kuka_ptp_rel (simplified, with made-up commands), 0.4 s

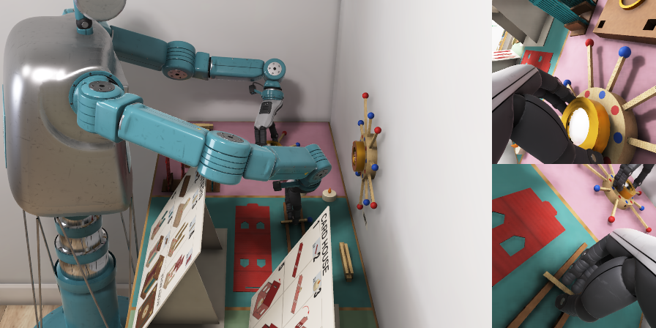R joints 89 49 -106 76 120 -53 -69, 518 -280 27, -3 -14 -99, 14 98 -14, 13, tips 15 33 124, 21 61 126, 4 60 125. L joints 71 2 -44 33 79 -90 -118, 571 53 39, 19 -18 -97, 67 74 0, 62, tips 15 -8 124, 21 -85 125, 3 -84 125. Torso joints 287. Base. Camera -51 -1600 1067, 27 81 -52, 95 -31 1

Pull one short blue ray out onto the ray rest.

R: PTP_REL {A1 0.31, A2 -0.43, A3 0.05, A4 0.50, A5 -0.46, A6 0.11, A7 1.16}
R: GRIP(12.5)
R: SET_index({index_x 0.0, index_y -1.0, index_z 0.3})
L: GRIP(47.1)
